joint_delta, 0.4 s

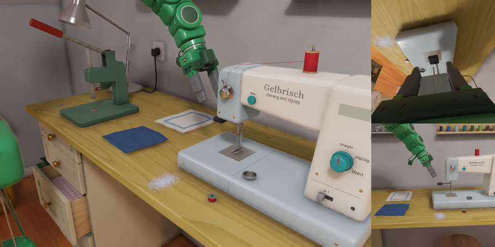R joints -49 13 -16 17 -5 18 70, 451 634 983, 50 4 -87, -9 100 -1, 58. Camera 1031 102 1217, -74 56 -38, 61 79 0

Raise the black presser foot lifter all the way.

R507504498499497496503495
